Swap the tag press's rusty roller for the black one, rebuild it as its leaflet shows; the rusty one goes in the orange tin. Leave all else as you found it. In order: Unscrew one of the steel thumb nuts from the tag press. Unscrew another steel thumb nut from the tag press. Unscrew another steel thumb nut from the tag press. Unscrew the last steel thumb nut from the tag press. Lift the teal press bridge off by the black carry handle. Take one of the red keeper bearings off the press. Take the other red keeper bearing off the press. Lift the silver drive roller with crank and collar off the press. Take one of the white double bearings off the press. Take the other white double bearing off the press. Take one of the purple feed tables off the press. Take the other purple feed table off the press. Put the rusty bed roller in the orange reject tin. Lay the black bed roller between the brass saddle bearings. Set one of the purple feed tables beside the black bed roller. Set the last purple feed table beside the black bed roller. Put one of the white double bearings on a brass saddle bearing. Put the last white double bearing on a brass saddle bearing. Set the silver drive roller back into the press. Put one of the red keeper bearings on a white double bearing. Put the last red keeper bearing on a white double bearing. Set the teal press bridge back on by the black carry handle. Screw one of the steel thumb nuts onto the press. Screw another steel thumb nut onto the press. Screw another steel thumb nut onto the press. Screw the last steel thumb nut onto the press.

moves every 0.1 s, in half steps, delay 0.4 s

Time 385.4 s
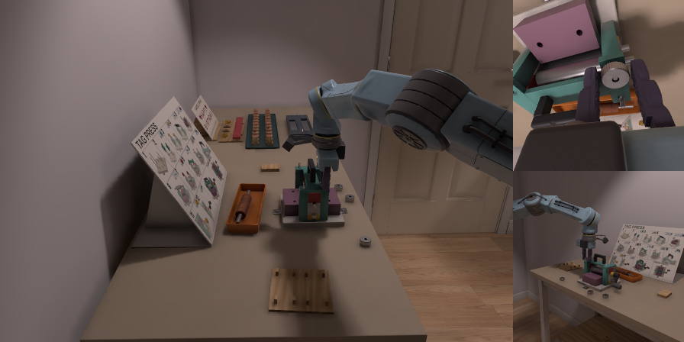C524 R539609467500600500493500400029e562544390

R491500487501388502500e510480502
R497500488501390502500
R498498487501388502500
R502500486501386502500
R505500487501388502500
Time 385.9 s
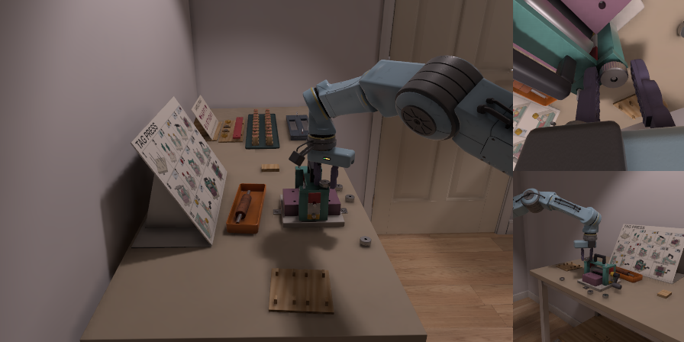C524 R535609465500600500590500456029e566540392

R507498488500390500500
R509500491500388500500
R512500492501388502500
R513500494501386502500
R513498498501388502500
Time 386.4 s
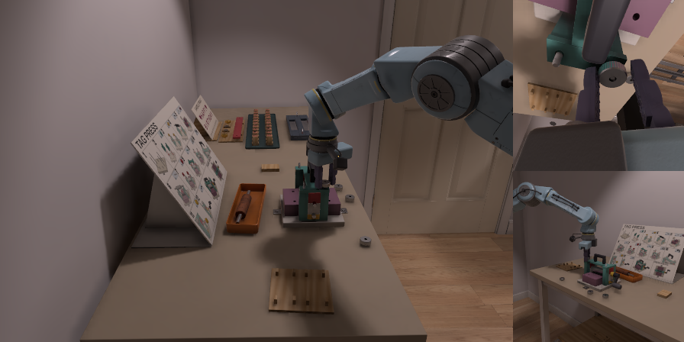C524 R536609461500600500582500557029e571533393

R513498500501388502500
R515500504501388502500e528492515
R512500505501392502500e525498515
R511500508501392502500
R508498512501394502500
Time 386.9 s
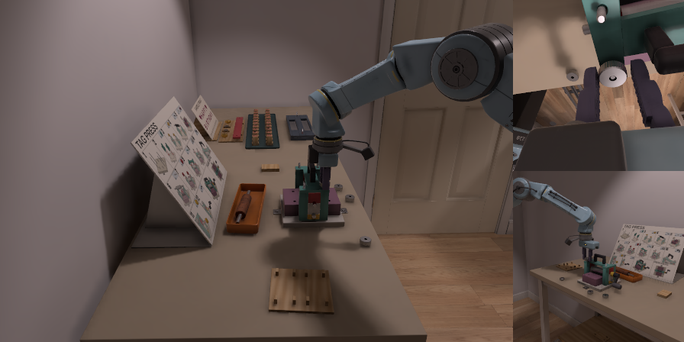C524 R538609460500600500500500600029e579528396

R503498512500394500470
R500500509500430500500
R499502503
R496502497498532501500
R495502494498580501500
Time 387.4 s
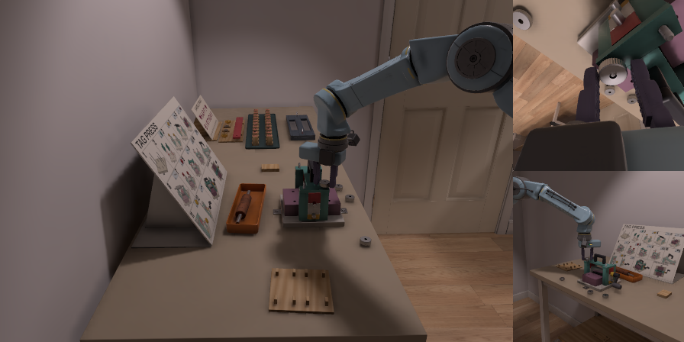C524 R542609462500600500409500541029e587528401

R494502492499602498500
R492502493499608498500
R489502496501610497500
R488502497500612496500
R487502500499614498500
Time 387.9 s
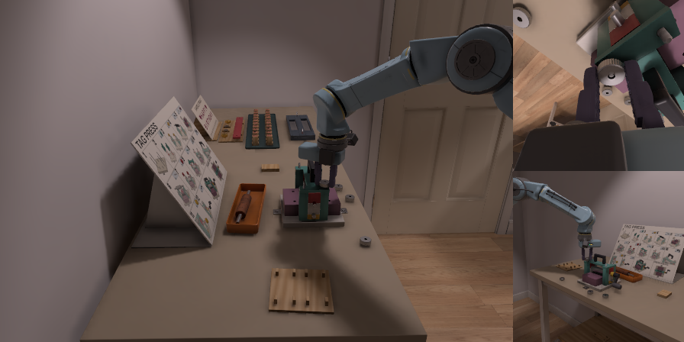C524 R541609462500600500412500548024e587529402

R488504503499616498500
R487504506499614498500e463518483
R488504508499614498500
R490504512499614498500
R493504512499614498500
